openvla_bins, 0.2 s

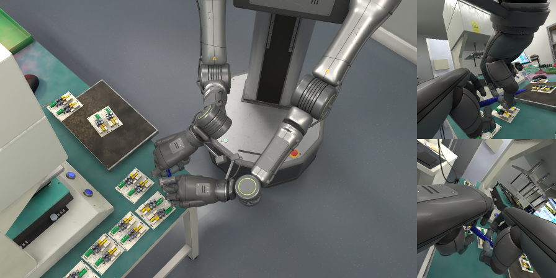R -122 103 1360, -20 48 85, -89 27 -36, 0, tips 21 43 128, 22 68 129, 8 54 74, -12 51 67, -26 50 60. L -118 132 1339, -66 8 74, 75 9 66, 14, tips 20 -33 128, 21 -79 129, 7 -52 89, -12 -48 79, -26 -47 71. Camera 1329, 1 -50 -86

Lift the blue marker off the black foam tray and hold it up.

128 128 128 128 128 128 1 128 128 128 128 128 128 128 128 128 128 128 128 128 128 128 128 128 128 128 128 128 25 128 125 128 128 131 128 128 128 128 128 128 128 128 128 128
